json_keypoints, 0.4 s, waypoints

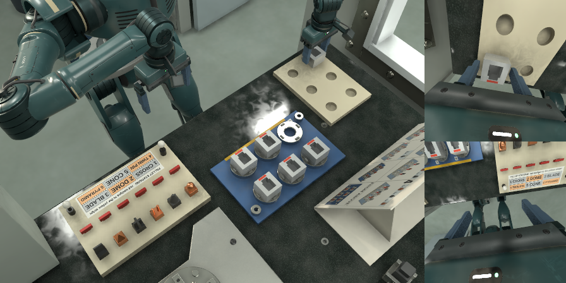R 333 -117 257, 0 0 -100, 0 -100 0, 110. L 384 405 50, -1 1 -100, -8 -100 -1, 66. Base. Camera 904 -463 1085, -41 34 -85, 67 74 -2
{"right": {"points": [332.7, -116.9, 376.5, 332.7, -51.8, 256.5, 332.5, -181.8, 256.5]}, "left": {"points": [384.6, 404.0, 169.8, 380.7, 361.9, 49.5, 387.2, 447.4, 50.0]}, "base": [0.0, 0.0, 0.000]}

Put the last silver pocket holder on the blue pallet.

{"right": {"points": [332.6, -116.9, 376.5, 332.6, -51.8, 256.5, 332.4, -181.8, 256.5]}, "left": {"points": [383.8, 404.2, 165.8, 382.2, 381.8, 45.7, 385.8, 427.5, 45.8]}, "base": [-0.7, 0.0, 0.000]}
